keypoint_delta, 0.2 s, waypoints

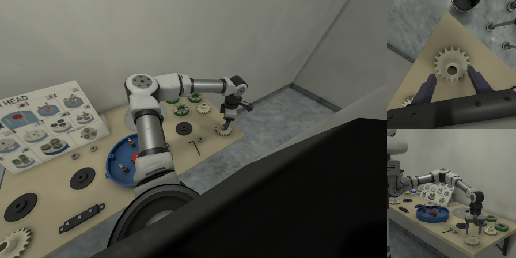R 176 533 461, 0 100 0, -13 0 -99, 66. Base. Camera 603, 0 79 61, 100 0 0

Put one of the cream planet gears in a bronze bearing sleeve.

R499522498 B500500500
